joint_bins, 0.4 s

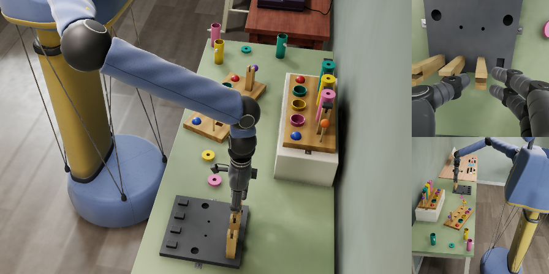R joints 97 57 -125 81 -61 7 19, 780 -607 153, 0 0 -100, -11 99 0, 31, tips 0 -27 176, 15 26 178, -15 26 178. Torso joints 872. Base. Camera 946 -1529 1353, -20 68 -70, 96 29 1

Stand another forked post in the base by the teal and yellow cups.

126 127 128 127 130 128 128 52 128 128 128 128 128 128 128 128 128 128 128 128 128
